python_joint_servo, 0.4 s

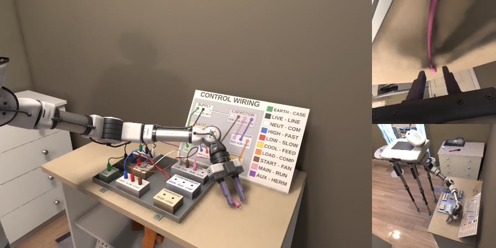R joints 8 59 70 63 -98 -67 -114, 632 -536 21, -41 -63 -65, 84 -54 0, 36. Torso joints 673. Base. Camera -19 -752 560, 78 49 -39, 53 -85 1
arm.servo_j([0.147, 1.035, 1.228, 1.095, -1.711, -1.171, -1.982])
arm.gripper.move(0.036)
torso.move(0.673)
base.move(0.000, 0.000, 0.000)

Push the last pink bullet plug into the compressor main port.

arm.servo_j([0.149, 1.026, 1.228, 1.087, -1.708, -1.166, -1.971])
arm.gripper.move(0.000)
